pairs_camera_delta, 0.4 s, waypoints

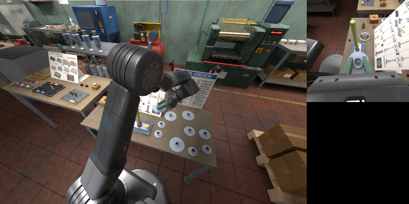R 38 26 664, -69 43 58, 16 -70 70, 30. Base. Head -62 45. Camera 763, 0 -71 -71

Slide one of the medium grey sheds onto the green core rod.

position x=-88 y=-60 z=-49 rotation rx=+0.0 ry=-0.3 rz=+0.2 grip=-1 | base forward=+0 left=+0 turn_left=+0.0
